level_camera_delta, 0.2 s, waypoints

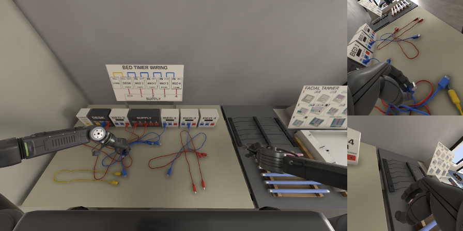R 380 572 229, -9 99 10, 71 0 71, 27, tips 13 19 104, 17 59 105, 3 59 105, -11 59 102, -23 62 91. L -277 628 245, -15 97 -19, -95 -20 -26, 10, tips 9 -28 104, 18 -50 106, 2 -51 106, -11 -43 103, -24 -44 92. Base. Head 0 50. Camera 705, 0 77 64, 100 0 0

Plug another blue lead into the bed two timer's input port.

R500500500500500500501t500500500i500501500m500500500r500500500l500499500 L529498515499454505490t505471487i498518492m501510495r500500500l500500500 B500500500 E500500
